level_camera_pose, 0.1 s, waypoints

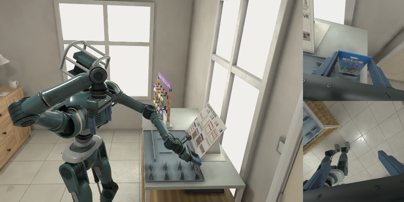R -187 424 760, 1 100 0, -32 0 -95, 110. L 302 805 1047, 82 57 5, 6 0 -100, 69. Base. Camera 933, 1 38 92, 100 -3 0
R453606440501600500468500405110 L576701512582557505506500400069 B500500500

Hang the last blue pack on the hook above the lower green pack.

R453606440500600500468500405110 L569690524583555505506500400065
